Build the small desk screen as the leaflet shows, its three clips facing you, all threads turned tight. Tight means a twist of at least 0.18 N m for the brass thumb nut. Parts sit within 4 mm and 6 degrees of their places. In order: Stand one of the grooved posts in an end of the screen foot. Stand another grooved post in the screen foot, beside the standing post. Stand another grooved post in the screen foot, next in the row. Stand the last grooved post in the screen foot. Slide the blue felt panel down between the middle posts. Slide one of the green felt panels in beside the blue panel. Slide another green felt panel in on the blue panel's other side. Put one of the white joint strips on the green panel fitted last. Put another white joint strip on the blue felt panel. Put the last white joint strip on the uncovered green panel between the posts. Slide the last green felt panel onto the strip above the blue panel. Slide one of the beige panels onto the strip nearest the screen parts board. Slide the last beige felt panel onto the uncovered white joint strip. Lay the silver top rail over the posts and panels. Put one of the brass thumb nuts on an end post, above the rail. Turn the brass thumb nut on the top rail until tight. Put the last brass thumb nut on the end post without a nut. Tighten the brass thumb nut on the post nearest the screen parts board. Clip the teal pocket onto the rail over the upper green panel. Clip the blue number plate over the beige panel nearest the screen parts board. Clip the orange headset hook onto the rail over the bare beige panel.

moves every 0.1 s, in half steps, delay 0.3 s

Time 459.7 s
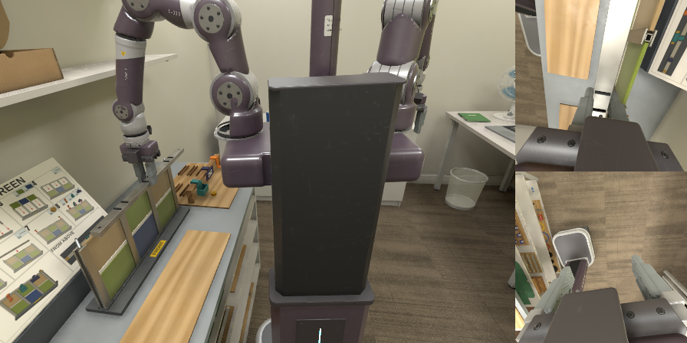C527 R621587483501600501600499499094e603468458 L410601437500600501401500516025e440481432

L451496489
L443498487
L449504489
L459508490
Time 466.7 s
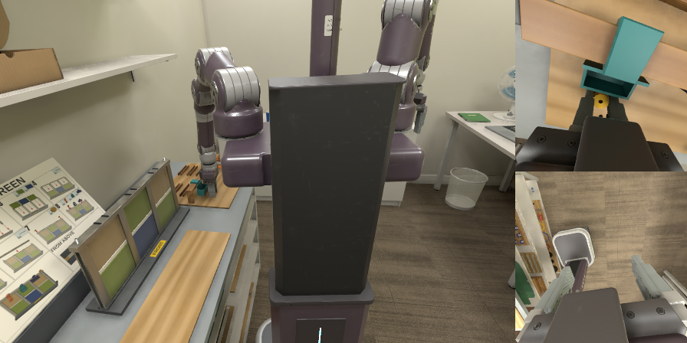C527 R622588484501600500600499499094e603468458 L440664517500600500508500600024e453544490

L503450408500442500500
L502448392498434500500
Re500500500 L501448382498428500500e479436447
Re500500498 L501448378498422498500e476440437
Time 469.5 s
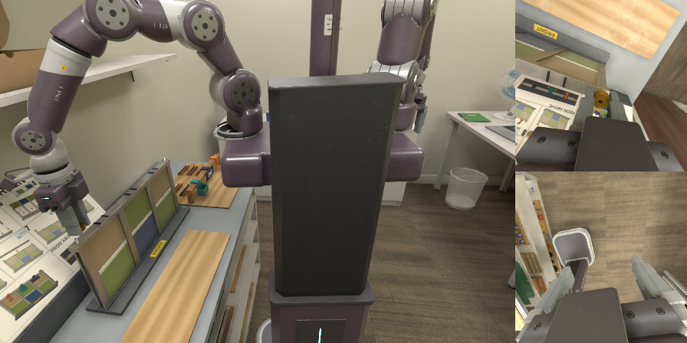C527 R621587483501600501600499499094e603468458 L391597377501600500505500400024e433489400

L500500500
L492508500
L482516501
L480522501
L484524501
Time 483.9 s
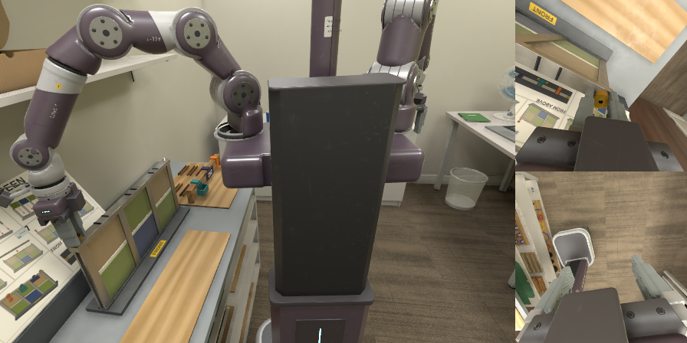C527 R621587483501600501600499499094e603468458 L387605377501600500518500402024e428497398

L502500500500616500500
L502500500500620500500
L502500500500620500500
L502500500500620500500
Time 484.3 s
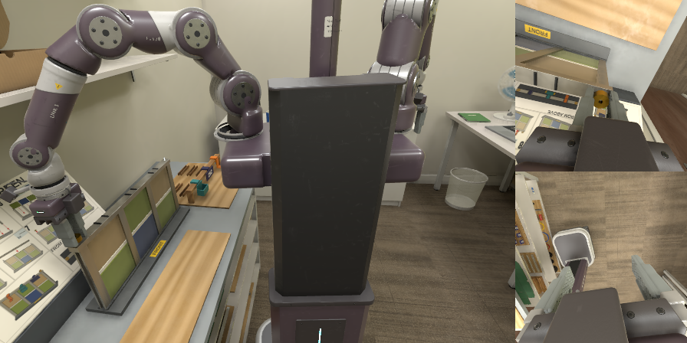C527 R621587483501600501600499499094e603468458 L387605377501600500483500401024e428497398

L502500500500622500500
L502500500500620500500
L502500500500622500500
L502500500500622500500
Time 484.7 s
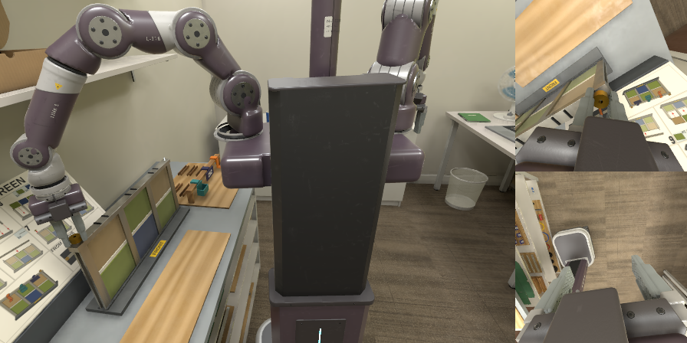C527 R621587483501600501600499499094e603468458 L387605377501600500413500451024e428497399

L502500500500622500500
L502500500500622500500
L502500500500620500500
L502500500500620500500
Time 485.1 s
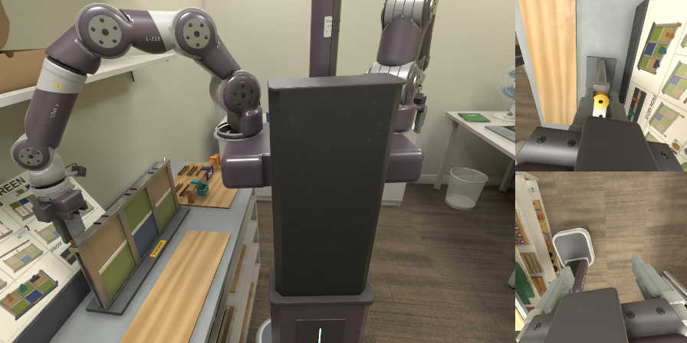C527 R621587483501600501600499499094e603468458 L387605377500600500407500536024e428496398

L502500500500620500500
L502500500500622500500
L504500500500622500500
L504500500500620500500
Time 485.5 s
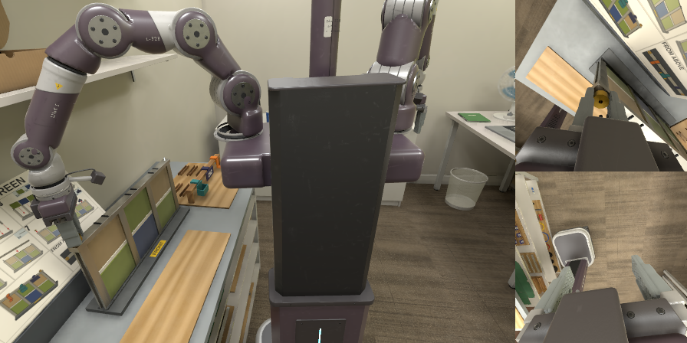C527 R621587483501600501600499499094e603468458 L386605377500600500480500598024e428496398

L504500500500620500500
L504500498500620500500
L502500498500620500500
L502500498500622500500
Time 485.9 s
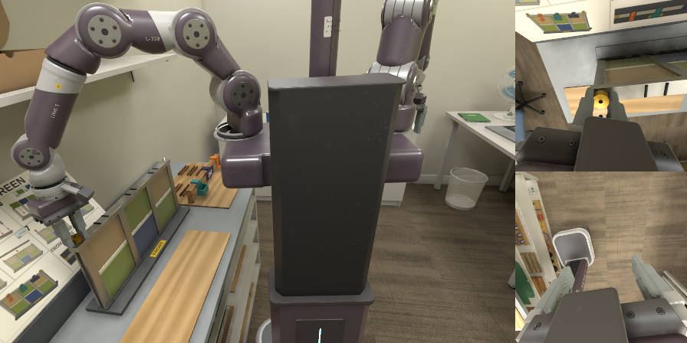C527 R621587483501600501600499499094e603468458 L386605378500600500554500584024e428496398

L502500498500622500500
L502500498500612500500
L502500498500572500500
hold
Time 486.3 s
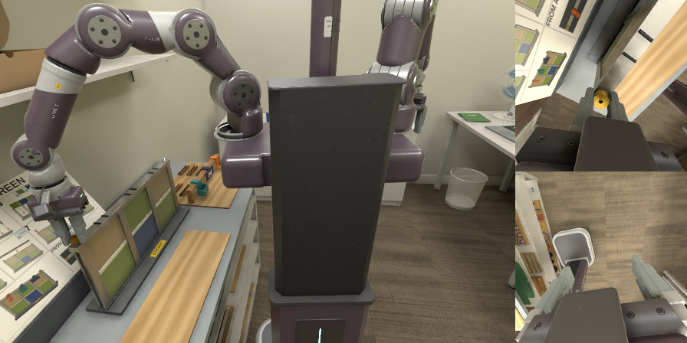C527 R621587483501600501600499499094e603468458 L387605378500600501599500511024e428497398

hold
L502500498498500500500
hold
hold
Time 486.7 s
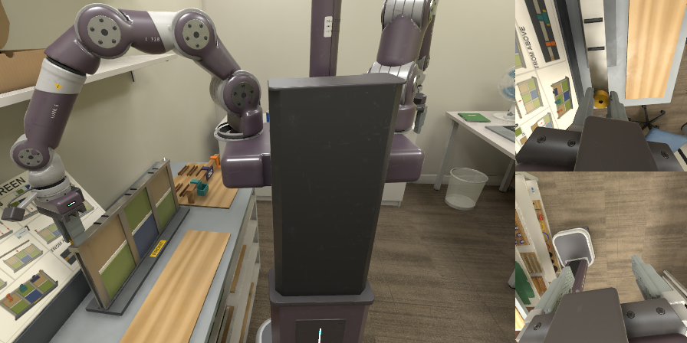C527 R621587483501600501600499499094e603468458 L387605378500600501591500458024e428497398

L502500498500498500510
L502500498500498500508
L500498498500492500500
L500496500498450500500
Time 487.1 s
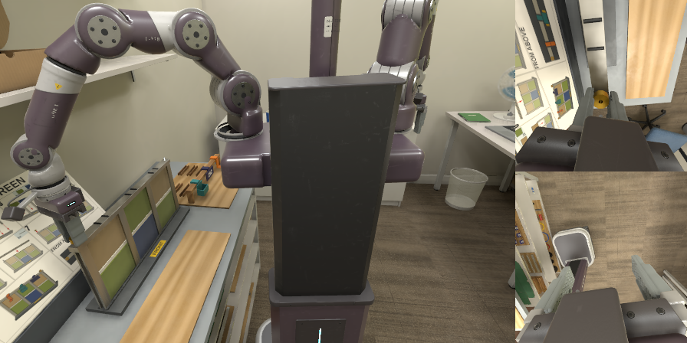C527 R621587483501600501600499499094e603468458 L387605378500600500590500457024e428496398

L500498502498406500500
L502498502500384500500
L502498502500378500500
L502498500500378500500
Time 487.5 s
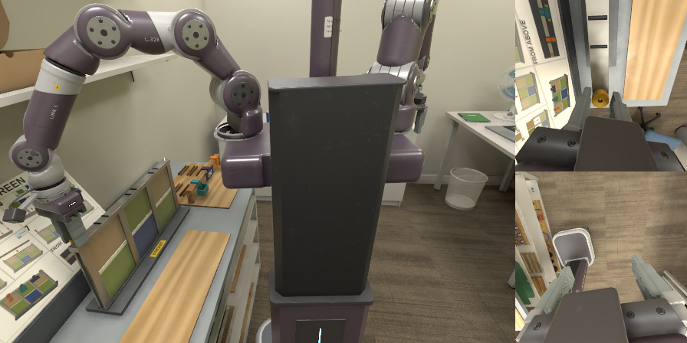C527 R621587483501600501600499499094e603468458 L387605377500600500598500481032e427496398

L500498500500380500500
L500498500500380500500
L502498502500378500500
L502498502500378500500
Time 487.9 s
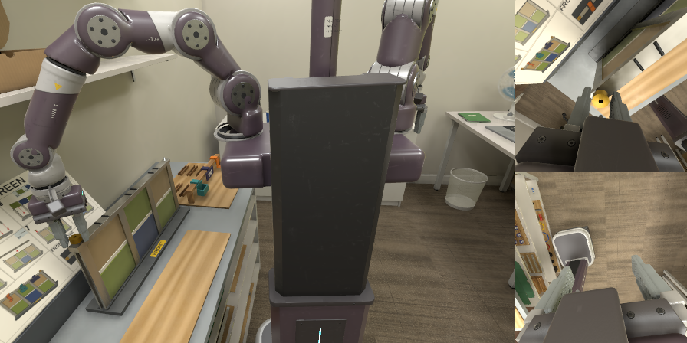C527 R621587483501600501600499499094e603468458 L387605377500600500584500555032e428496398

L502498502500380500500
L500498500500378500500
L500498500500380500500
L502498500500380500500
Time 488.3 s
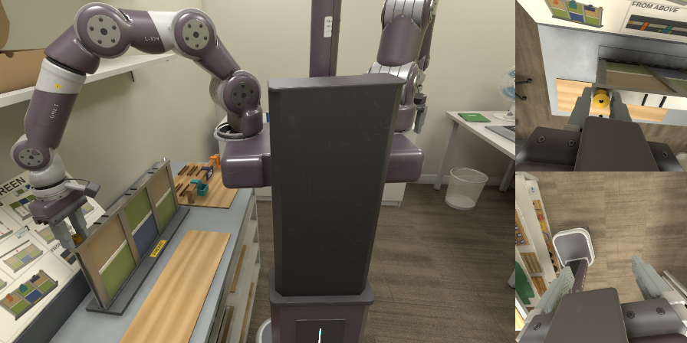C527 R621587483501600501600499499094e603468458 L387605377500600500511500599032e428496398

L502500502500378500500
L502498500500380500500
L500498500500380502500
Re500500502 L500498500500380502500e506504504
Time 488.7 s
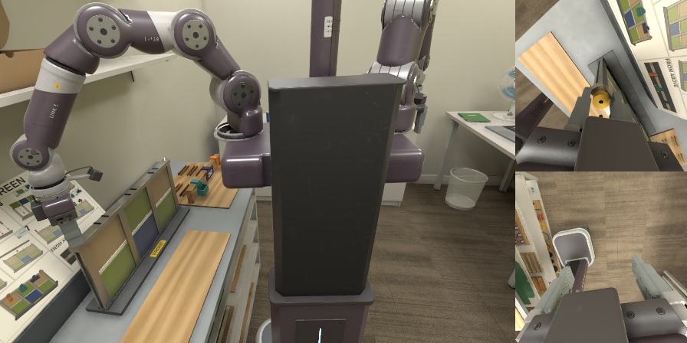C527 R621587483501600501600499499094e603468458 L387605377501600500422500563032e427496398

L502498502500380500500
L502498502500380500500
L502500502500378500500
L502500502500378500500
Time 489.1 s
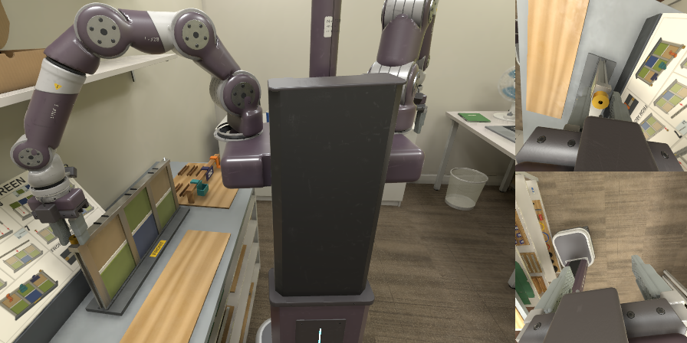C527 R621587483501600501600499499094e603468458 L386605377500600500400500490032e428497398

L502500500500380500500
L502498500500380500500
L502498500500388500483
L502498502500428500500
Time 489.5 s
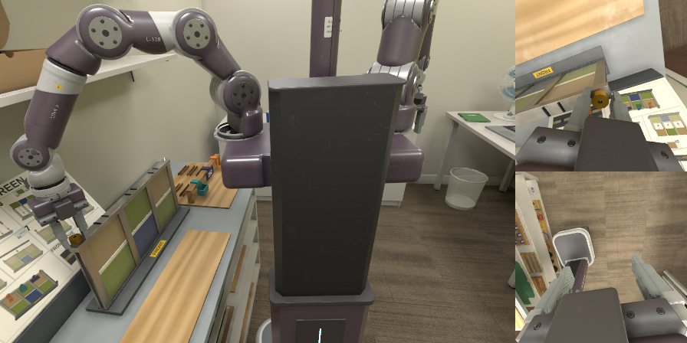C527 R621587483501600501600499499094e603468459 L387605377500600500445500417032e428497398

L502498502500472500500
hold
L502498500498508500500
L502498500498550500500
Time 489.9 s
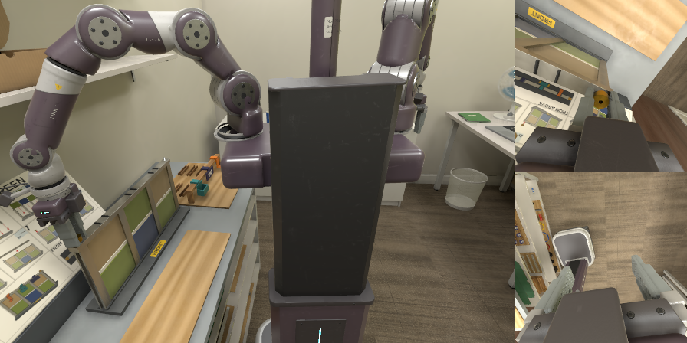C527 R621587483501600501600499499094e603468458 L387605377501600501515500401024e428497398

L502498498500594500500
L500498500500616500500
L500498500500622500500
L500498500500622500500
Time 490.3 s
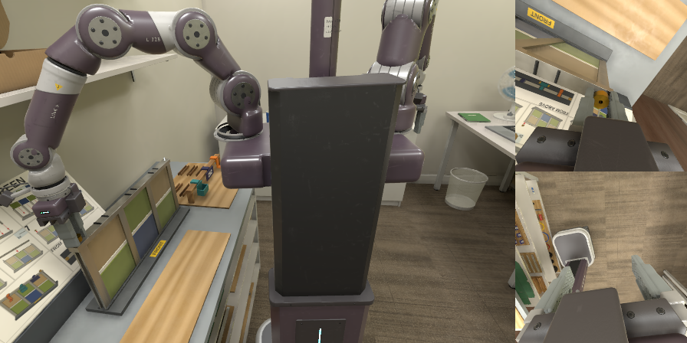C527 R621587483501600501600499499094e603468459 L387605377501600500503500400024e428497398

L502498500500622500500
L502498500500620500500
L502498500500620500500
L502498500500620500500
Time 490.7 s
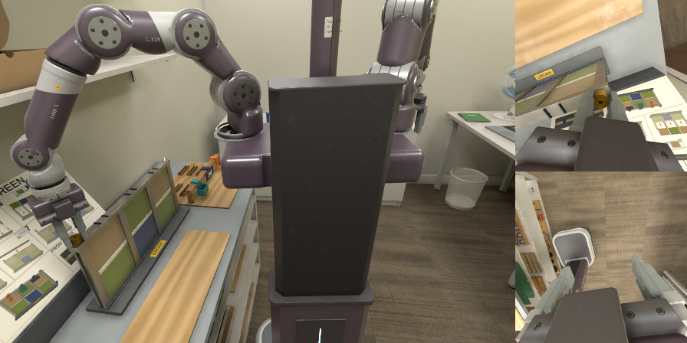C527 R621587483501600501600499499094e603468459 L387605377501600500426500433024e428497398

L502498500500620500500
L502498500500620500500
L502498500500620500500
L502498500500622500500
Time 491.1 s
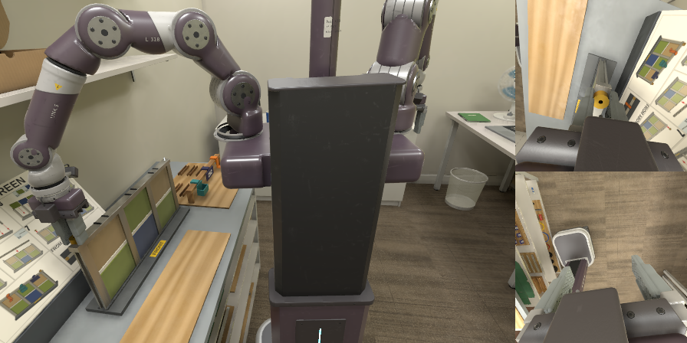C527 R621587483501600501600499499094e603468459 L387605377500600500401500515024e428497398

L502498500500622500500
L502498500500620500500
L504498500500622500500
L504498500500622500500
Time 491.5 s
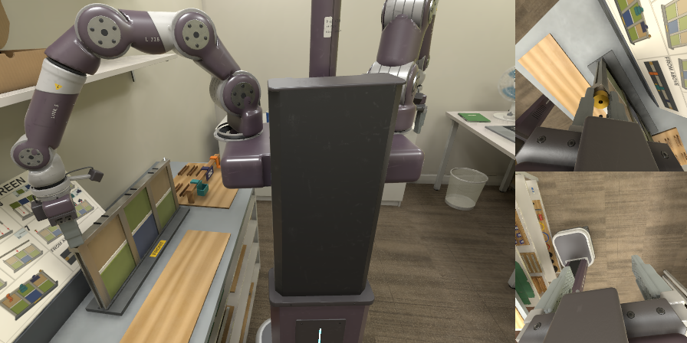C527 R621587483501600501600499499094e603468458 L386605377500600500459500591024e428497398

L504498500500622500500
L504498500500622500500
L504498498500622500500
L504498498500622500500
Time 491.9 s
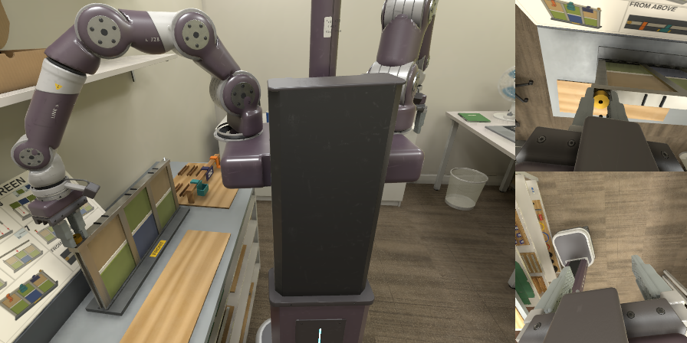C527 R621587483501600501600499499094e603468459 L386606378500600500545500589024e428496398

L502498498500622500500
L502498498500620500500
L502498498500614500500
L502498498500572500500
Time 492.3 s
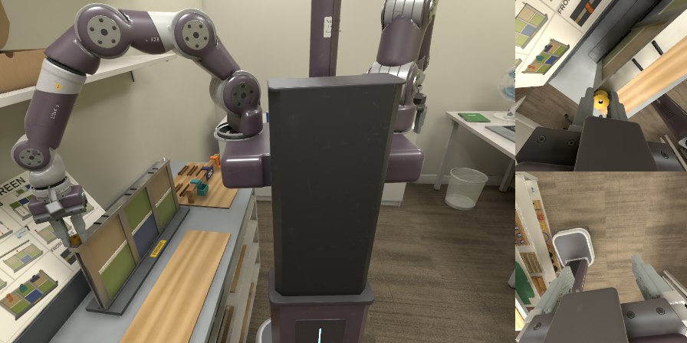C527 R621587483501600501600499499094e603468458 L387606378500600500595500532024e428496398

hold
hold
hold
L502498498500500500510
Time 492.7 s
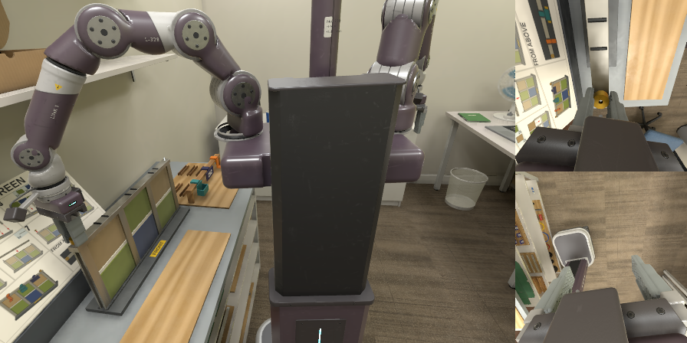C527 R621587483501600501600499499094e603468458 L387606378500600501591500459024e427497398

L502498498500500500508
hold
hold
L500498502500472500500
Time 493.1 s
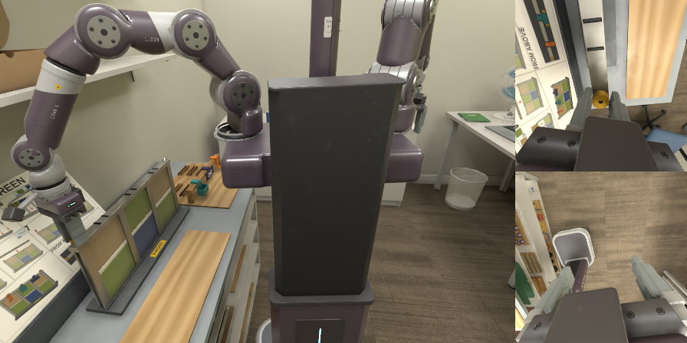C527 R621587483501600501600499499094e603468459 L387606377500600501590500457032e427497398

L500498502500426500500
L502498502500392500500
L502498500500380498500
L502498500500380498500
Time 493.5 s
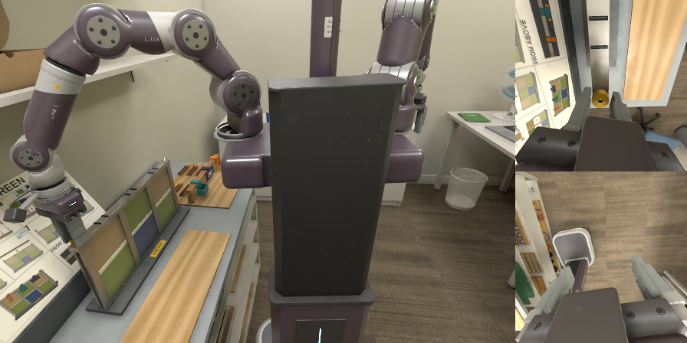C527 R621587483501600501600499499094e603468459 L387605377500600501598500480032e427497398

L500500500500380500500
L502500502500380500500
L502498502500378500500
Re500500502 L500498502500378500500e504504504
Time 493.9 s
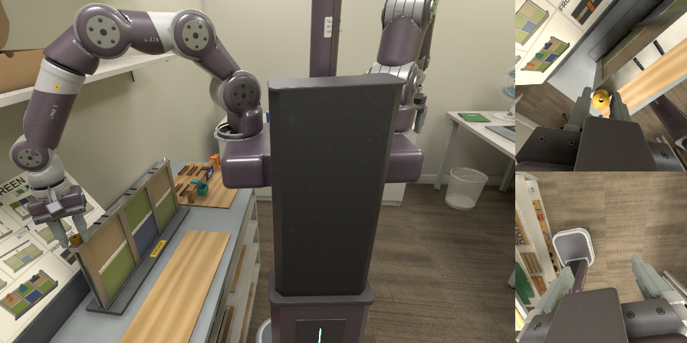C527 R621587483501600501600499499094e603468458 L387606377500600501578499563032e427496398

L500498500500378500500
L502498500500378500500
L502498500500380500500
L502498502500380500500
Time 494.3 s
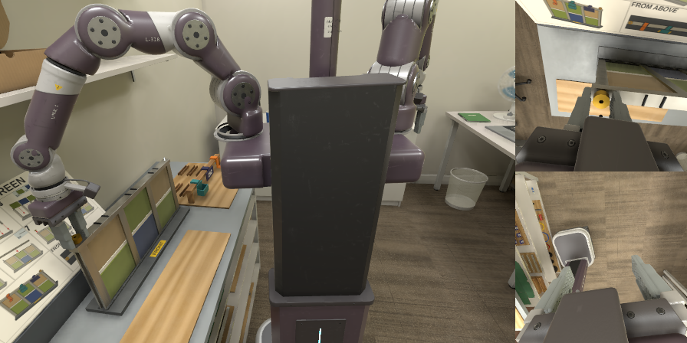C527 R621587483501600501600499499094e603468459 L386606377500600500500500600032e428497398

L502498502500378500500
L502498500500378500500
L502500500500378500500
L500500500500382500500
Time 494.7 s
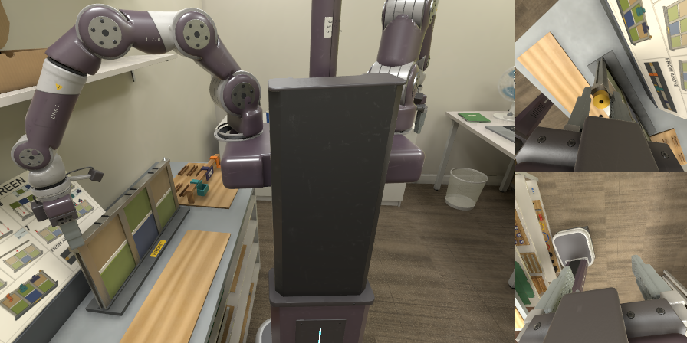C527 R621587483501600501600499499094e603468459 L387605377500600500423500563032e428497398

L500498502500380500500
L502498502500380500500
L502498500500378500500
L502498500500378500500
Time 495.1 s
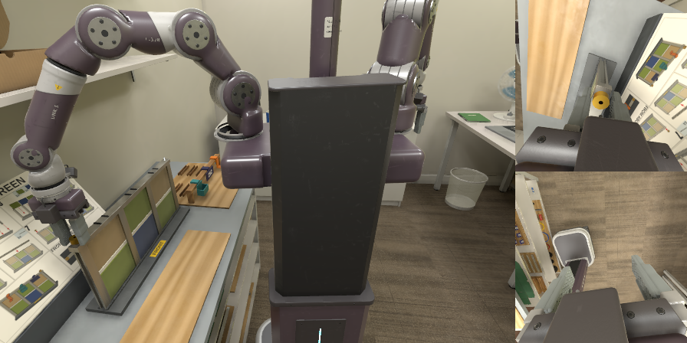C527 R621587483501600501600499499094e603468459 L387606377501600500402501480032e428497398

L500498500498380500500
L502498502498380500500
L502498502500380500500
L502498502500406502483
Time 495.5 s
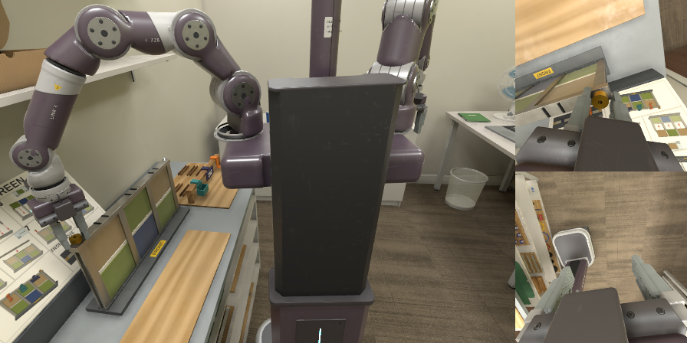C527 R621587483501600501600499499094e603468459 L387606377501600500454500411032e427497398

L500498500500450500500
L502498500500486500500
hold
L500498500500528500500
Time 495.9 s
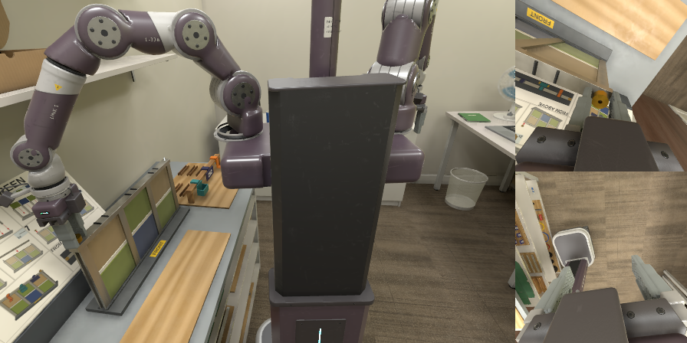C527 R621587483501600501600499499094e603468459 L387606377501600500515500401024e428497398

L500498500500574500500
L500498500500608500500
L500498500500620500500
L500498500500622502500
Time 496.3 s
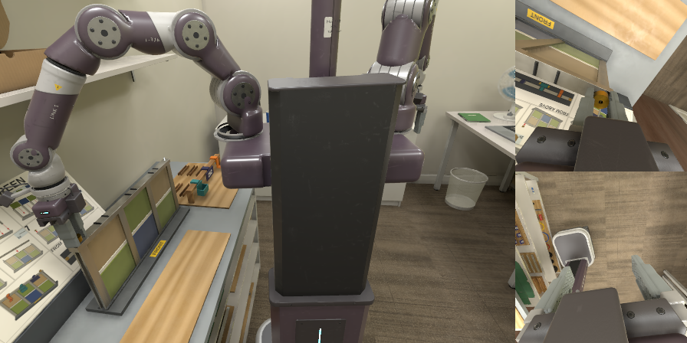C527 R621587483501600501600499499094e603468459 L387606377501600500503500400024e427497398

L500498500500622502500
L502498500500620500500
L502498500500622500500
L502498500500622500500
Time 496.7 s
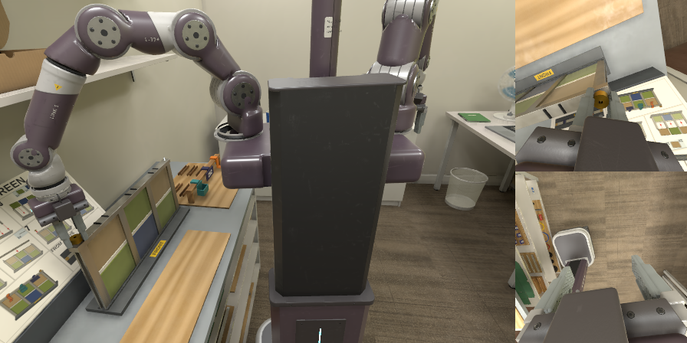C527 R621587483501600501600499499094e603468459 L387606377501600500419500441024e427497398

L502498500500622500500
L502498500500620500500
L502498500500620500500
L502498500500620500500
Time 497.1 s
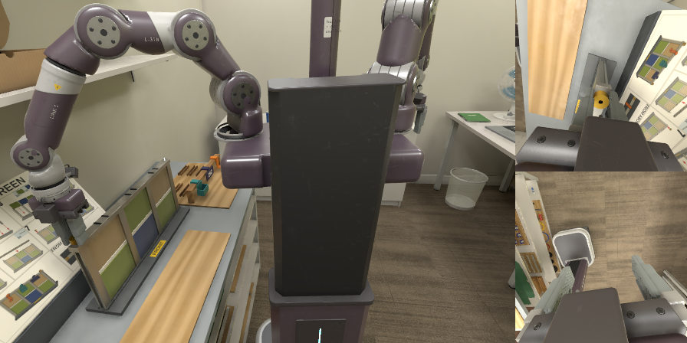C527 R621587483501600501600499499094e603468459 L387606377500600500401500515024e427497398

L502498500500622500500
L502498500500620500500
L504498500500618500500
L504498500500620500500
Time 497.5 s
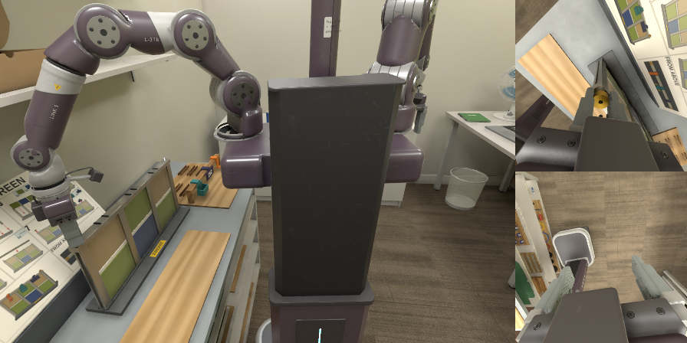C527 R621587483501600501600499499094e603468459 L386606377500600500450500587024e427497398

L504498500500622500500
L504498500500620500500
L504498500500622500500
L504498498500620500500
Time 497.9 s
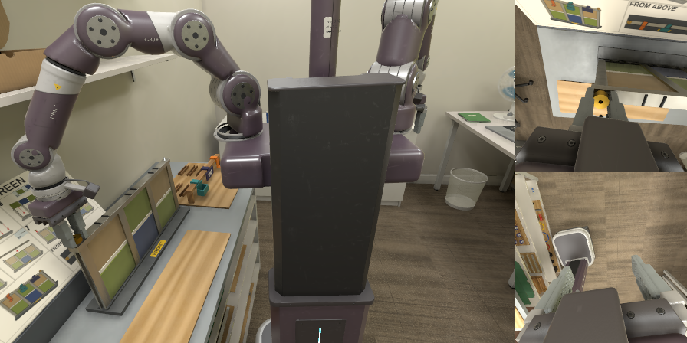C527 R621587483501600501600499499094e603468459 L386606378500600500535500594024e427496398

Re500500502 L504498498500622500500e504506502
L502498498500596500500
L502498500500550500500
hold
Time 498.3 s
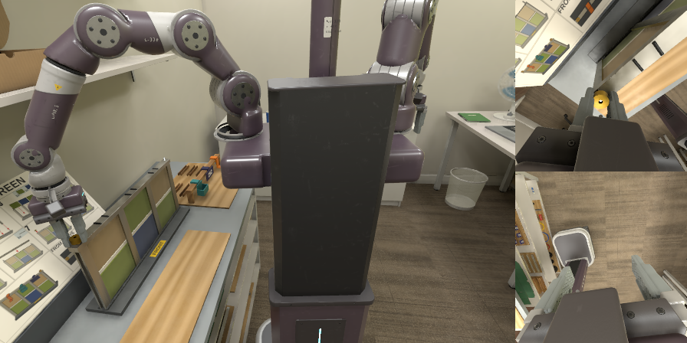C527 R621587483501600501600499499094e603468459 L387606377500600501594500533025e427496398

hold
hold
hold
L502498504
L504498506
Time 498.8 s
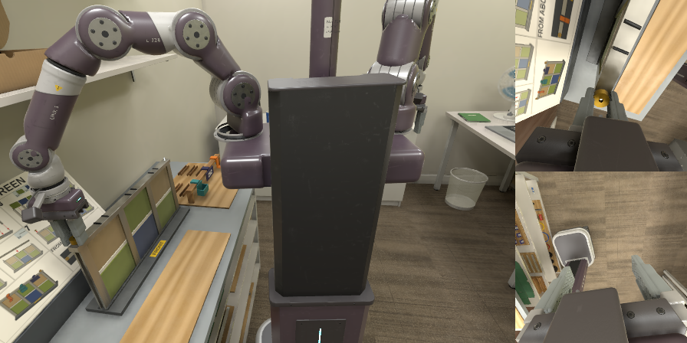C527 R621587483501600501600499499094e603468459 L387606377500600501600500501024e428497398

hold
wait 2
L504498506500532500500
L504498506500558500500
L504498506500548500500
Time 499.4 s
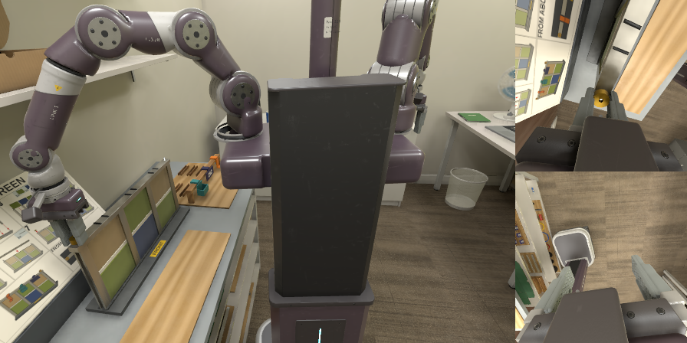C527 R621587483501600501600499499094e603468459 L387606377500600500600500501024e428497398

hold
hold
hold
L504498502500538500500
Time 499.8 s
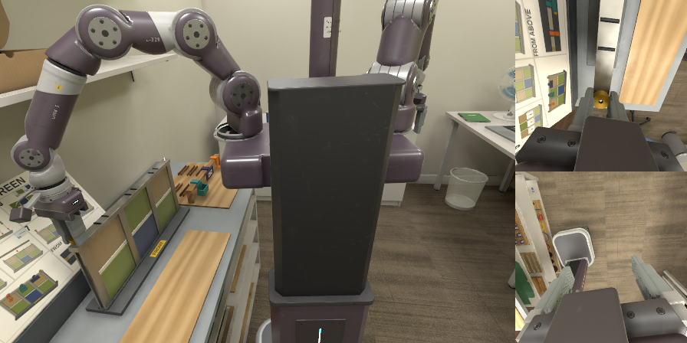C527 R621587483501600501600499499094e603468459 L387606378500600500597500474024e428497398

L504498502500566500500
L504498502500550500500
L502498502500520500500
L502498500
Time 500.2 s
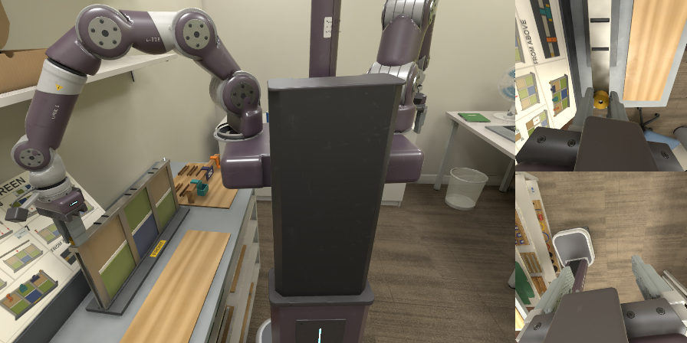C527 R621587483501600501600499499094e603468459 L387606378500600500591500458025e428497399

hold
L502498500500502500512
hold
hold
hold
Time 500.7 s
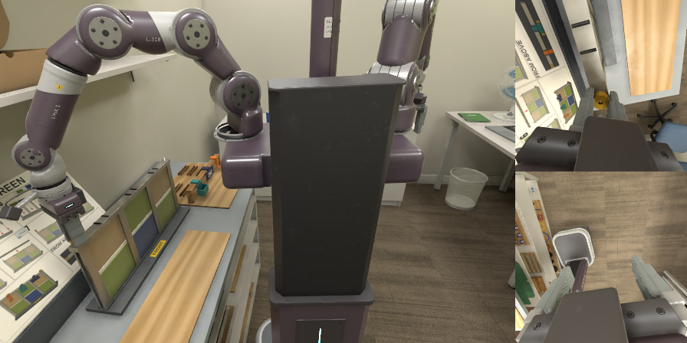C527 R621587483501600501600499499094e603468459 L387606378500600500584500446024e428497398

L500496502
L502480502
L504464504500500500504
L515456521
L531460544500498500500
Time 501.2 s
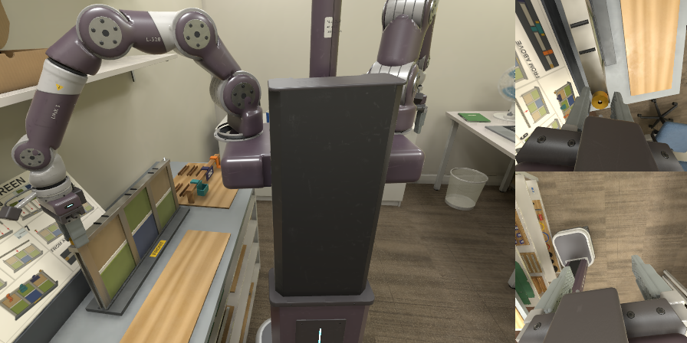C527 R621587483501600501600499499094e603468459 L387606378500600500583500445036e428497399

L550478571500494500500
L563500591500492498500
L572516604500492498500
L572526608502492500500
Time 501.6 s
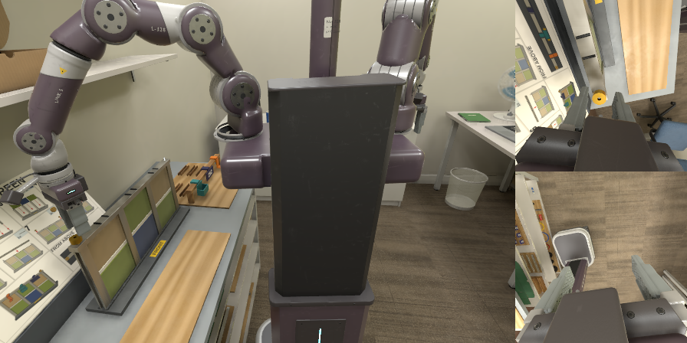C527 R621587483501600501600499499094e603468459 L391597384500600500584500446040e434487404

L572532608502492500500
L572534608502492498500
L572536610502492498500
L571536612502492500500
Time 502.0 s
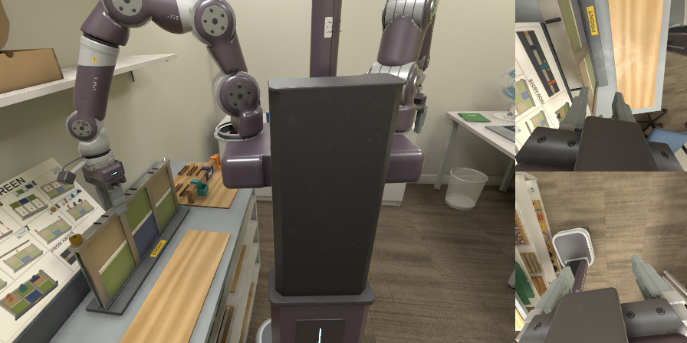C527 R621587483501600501600499499094e603468459 L404600403500600500587500450040e438484413

L569534612502492500500
L567534614502492500500
L565534614502492500500
L563534615502492500500
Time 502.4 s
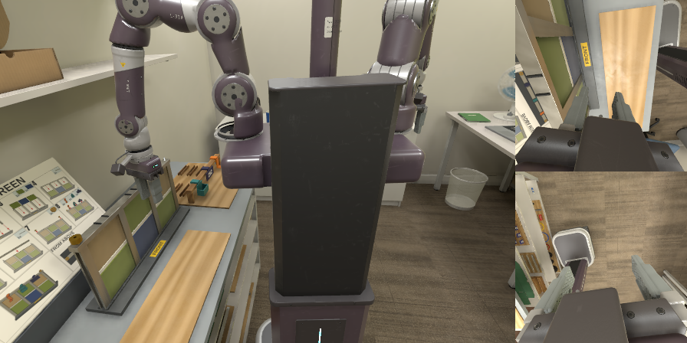C527 R621587483501600501600499499094e603468459 L418608426500600499590500456040e439485426

L559534615500490498500
L555532615500490498500
L551532621502492500500
L549530623504492502500
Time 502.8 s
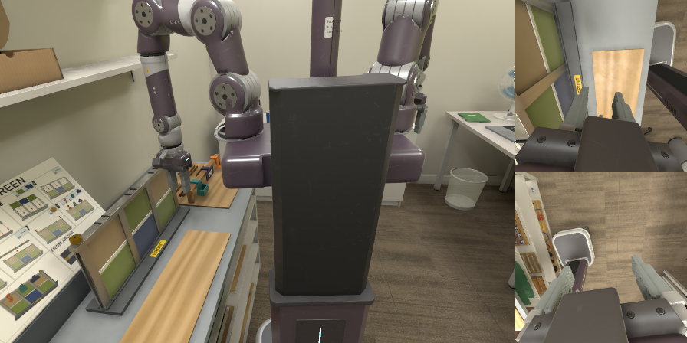C527 R622587483501600501600499499094e603468459 L433617452500600500592500462040e440491453

L551530623504492500500
L549530617502492498500
L540528604502492498500
L531524590502494498500
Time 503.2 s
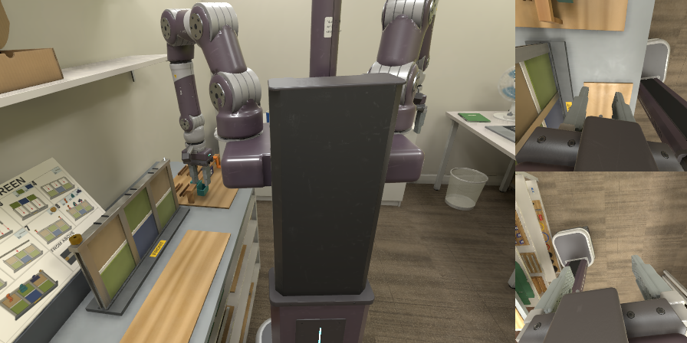C527 R622588483501600501600499499094e603467459 L444624477499600499595500468040e450499475

L527518581502494500500
L524516571
L520516561504496498500
L515514555502496498500
